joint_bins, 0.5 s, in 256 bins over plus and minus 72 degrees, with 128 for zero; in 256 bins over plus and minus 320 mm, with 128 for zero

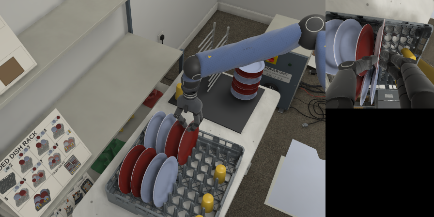R joints 113 29 -125 93 -65 24 -51, 820 -181 997, -8 6 -100, -91 -40 5, 4, tips 0 -17 175, 15 10 177, -15 9 178. Torso joints 720. Base. Camera 168 545 2219, 50 -43 -75, -67 -74 -1

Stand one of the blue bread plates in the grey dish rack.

138 128 129 127 121 137 126 53 128 124 129 128 134 128 128 134 128 128 128 128 128
